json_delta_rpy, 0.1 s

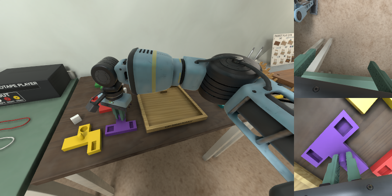R 528 55 34, 0 0 -100, 47 88 1, 15. L 161 505 114, 0 0 -100, 1 100 0, 110. Base. Head -10 40. Camera 241 -14 371, 75 -13 -65, -17 -99 0

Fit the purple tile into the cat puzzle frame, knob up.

{"right": {"position": {"x": 0.8, "y": -1.7, "z": 11.3}, "rotation": {"roll": 0.0, "pitch": 0.0, "yaw": 0.8}, "grip": 0.00}}
